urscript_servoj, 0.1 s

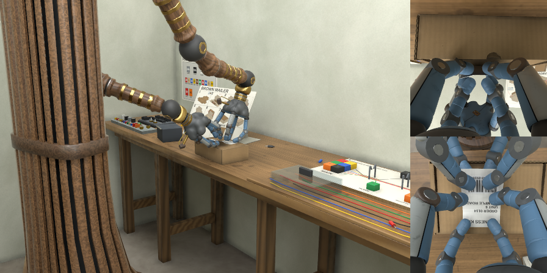R joints 3 31 -2 43 8 -94 -26, 634 -229 97, -34 14 -93, 87 42 -26, 54, tips 0 -38 179, 38 0 179, 1 36 178, -35 0 178. L joints -16 7 -45 65 -53 -38 32, 570 -203 98, 77 -26 -58, -16 80 -58, 24, tips 0 23 179, 24 -1 178, 0 -21 179, -21 0 179. Torso joints 704. Base. Camera -1089 -1367 594, 78 58 -23, 59 -81 -1
servoj([0.0528, 0.5394, -0.0309, 0.7423, 0.1424, -1.6374, -0.4622]) # right
rq_move(184) # right
set_thumb([0.000, -0.038, 0.179]) # right
set_index([0.038, 0.000, 0.179]) # right
set_middle([0.001, 0.036, 0.178]) # right
set_ring([-0.035, 0.000, 0.178]) # right
servoj([-0.2798, 0.1214, -0.7803, 1.1383, -0.9220, -0.6687, 0.5611]) # left
rq_move(223) # left
set_thumb([0.000, 0.023, 0.179]) # left
set_index([0.024, -0.001, 0.178]) # left
set_middle([0.000, -0.021, 0.179]) # left
set_ring([-0.021, 0.000, 0.179]) # left
set_torso([0.704])
set_base([0.000, 0.000, 0.0000])

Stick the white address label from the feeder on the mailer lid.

servoj([0.0531, 0.5517, -0.0308, 0.7071, 0.1420, -1.6221, -0.4657]) # right
rq_move(172) # right
set_middle([-0.005, 0.044, 0.181]) # right
set_ring([-0.045, 0.007, 0.182]) # right
servoj([-0.2773, 0.1168, -0.7794, 1.1430, -0.9214, -0.6706, 0.5559]) # left
rq_move(230) # left
set_thumb([0.000, 0.020, 0.178]) # left
set_index([0.022, -0.001, 0.177]) # left
set_middle([0.000, -0.017, 0.177]) # left
set_ring([-0.017, 0.000, 0.176]) # left
set_base([0.000, 0.000, 0.0002])
